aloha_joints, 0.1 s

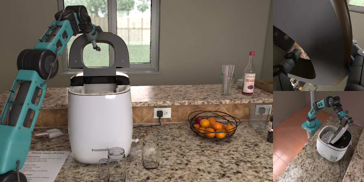R joints 22 28 35 0 59 -13, 632 -245 542, 79 -32 -53, 56 2 83, 62, tips 0 -39 122, 19 39 123, 0 37 123, -19 39 123. Camera -582 -349 600, 97 -7 -25, -7 -100 0
[0.381, 0.492, 0.602, -0.001, 1.031, -0.229, 0.58, 0.000, -0.039, 0.122, 0.019, 0.039, 0.123, 0.000, 0.037, 0.123, -0.019, 0.039, 0.123]

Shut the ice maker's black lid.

[0.399, 0.462, 0.607, -0.018, 1.090, -0.235, 0.57, 0.000, -0.042, 0.122, 0.019, 0.037, 0.123, 0.000, 0.036, 0.123, -0.019, 0.037, 0.123]
